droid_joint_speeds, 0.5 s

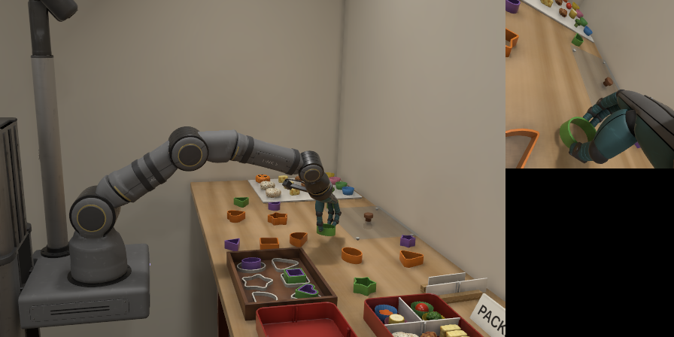R joints 5 49 12 59 18 43 -46, 661 87 48, 0 0 -100, 80 60 0, 34, tips 13 15 104, 18 61 105, 4 62 105. Torso joints 478. Base. Camera 198 -1232 547, 18 95 -24, 98 -19 1

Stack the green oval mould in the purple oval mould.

[0.57, -0.55, 0.30, 0.71, 0.24, 0.21, -0.75, 0.76, 0.000, 0.000, 0.000, 0.000, 0.000, 0.000, 0.000, 0.000, 0.000, 0.000, 0.000, 0.000, 0.000]
